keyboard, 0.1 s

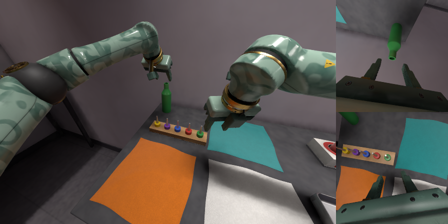R 153 241 268, -2 94 34, 100 0 5, 49. L -22 166 536, 22 77 60, -93 -1 36, 57. Base. Camera 1235, 0 57 82, 100 0 0

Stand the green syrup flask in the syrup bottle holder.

L> d1 f7 w4 x4
